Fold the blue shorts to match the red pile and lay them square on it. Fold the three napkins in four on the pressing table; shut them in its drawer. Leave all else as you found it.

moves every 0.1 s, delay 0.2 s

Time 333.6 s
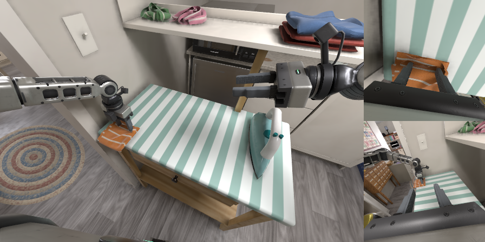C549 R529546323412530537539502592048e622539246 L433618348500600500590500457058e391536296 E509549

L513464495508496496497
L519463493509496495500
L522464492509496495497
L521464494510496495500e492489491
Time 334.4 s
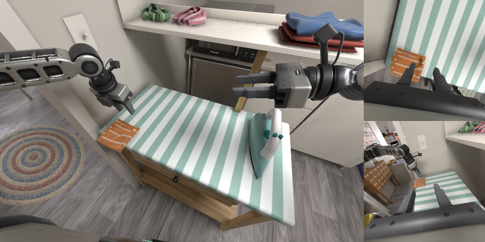C549 R529547323412530537539502592048e622539246 L445586344510597523594498466046e383526287 E509549

L514461503512497497495
L514460504512497497500
L513460505511497497500
L512462507511497497500
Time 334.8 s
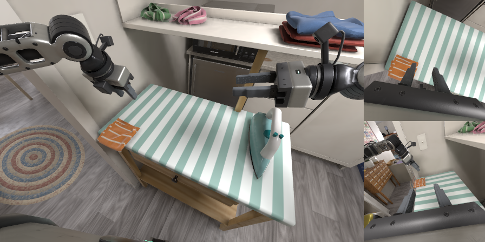C549 R529546323412530537539502592048e622539246 L452569344514590540595499470041e382522286 E509549

L511466507510498498497
L508473506508498499500
L505481505505499499500e503492502
L502490503503500499500e502494500
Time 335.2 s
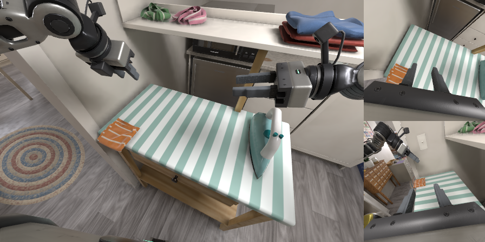C549 R529546323412530537539502592048e622539246 L457552347515582555597500474038e384518288 E509549

hold
hold
hold
L500494503501498500500
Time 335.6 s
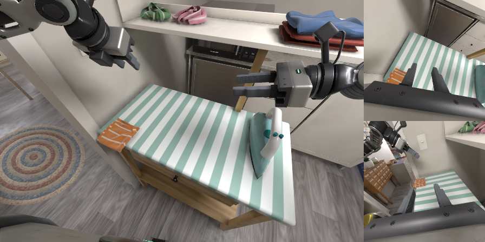C549 R529546323412530537539502592048e622539246 L459546348515579560597500475038e385516288 E509549

L499486507502497500503
L499477511502496500500
L499470514503495499500
L498466516504493499500
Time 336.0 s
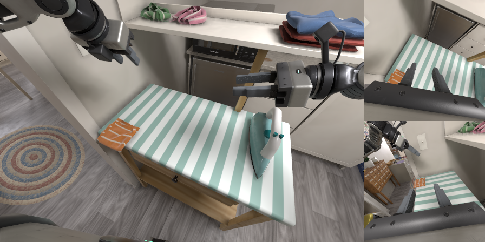C549 R529546323412530537539502592048e622539246 L458543350514578562598500478041e385515289 E509549

L497464517505493500500
L497462518505493500500
L497462518505493499503
L498465517504493499500e514482506
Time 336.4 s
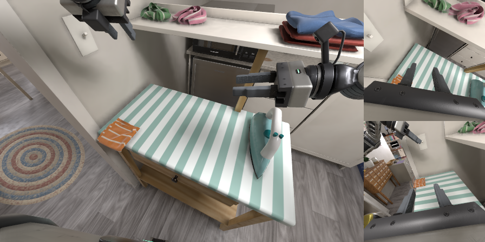C549 R529546323412530537539502592048e622539246 L457527358508573567599500488041e390510292 E509549

L498468516504494500500
L499475512503495500500
L499483508502497500500
L499491504502498500500
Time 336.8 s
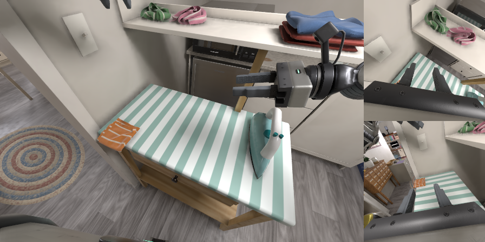C549 R529546323412530537539502592048e622539246 L456512365502569572600500498044e396503295 E509549

hold
L500500500
hold
B500500499
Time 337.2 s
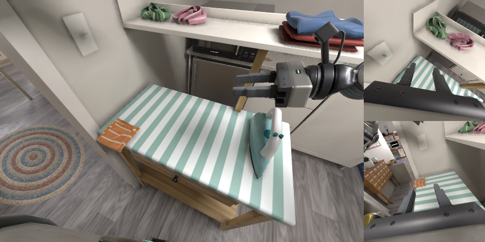C549 R529546323412530537539502592048e622539246 L456509366500568573600500500044e398501296 E509549

B500500492
B500500479
L501500500 B500500465
L502500500 B500500452
R501500500 B500500441
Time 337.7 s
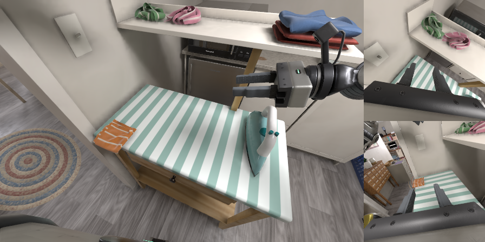C549 R529546323412530537539502592048e622539248 L456509366500568573600499500044e397501295 E509549

L501500500 B500500434
R501500499 B500500430
L501500500 B500500430
R500500500 B500500432
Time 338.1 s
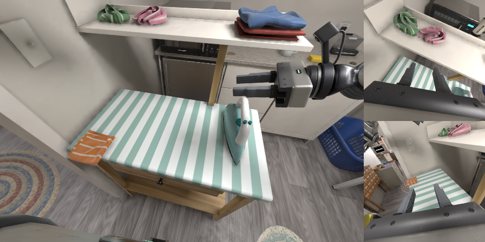C549 R530546323412530537539502592048e621539249 L457509366500568573600500500044e396501293 E509549

L500500500500501500500 B500500438
B500500447
L499500500500500500500 B500500459
R499500500 L498500500 B500500472
